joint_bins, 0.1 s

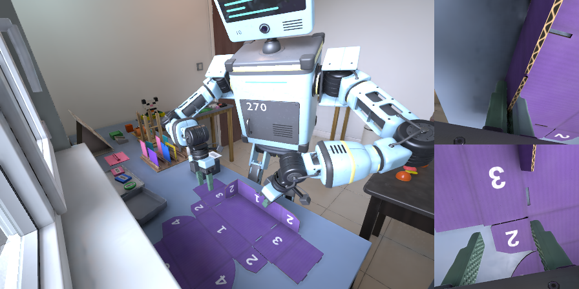R joints 69 36 -65 112 59 -92 84, 430 -133 83, 5 12 -99, 30 94 13, 56. L joints 82 42 -90 109 82 -61 -48, 381 101 45, -15 -40 -91, 94 -35 0, 3. Torso joints 455. Base. Camera 944 280 552, -76 -51 -41, -53 85 -7

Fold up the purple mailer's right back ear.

126 132 127 120 126 130 124 130 128 128 128 128 128 128 128 0 128 128 128 128
